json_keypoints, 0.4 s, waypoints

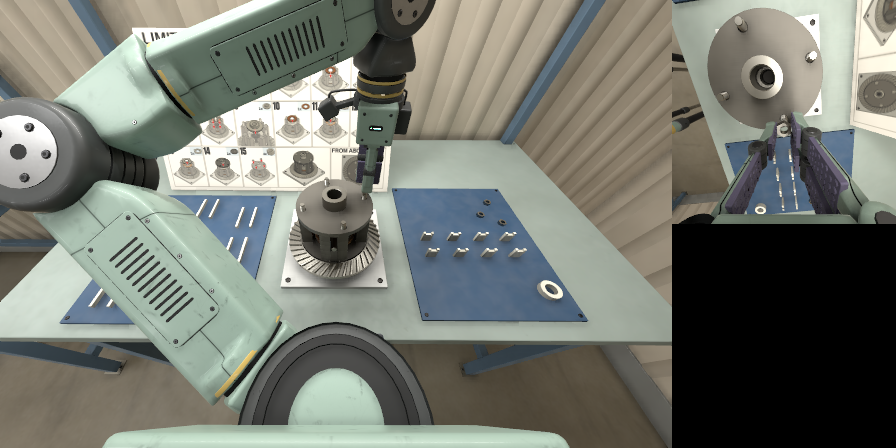R 568 -59 189, 0 0 -100, 99 -14 0, 16. Base. Head 0 50. Camera 233 0 458, 64 0 -77, 0 -100 0
{"arm": {"points": [567.9, -59.0, 308.7, 549.9, -57.0, 188.7, 586.0, -61.9, 188.7]}, "base": [0.0, 0.0, 0.000], "head": [0.001, 0.873]}

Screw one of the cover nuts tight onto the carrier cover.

{"arm": {"points": [568.5, -58.4, 303.1, 553.3, -56.4, 183.1, 583.2, -60.5, 183.0]}}
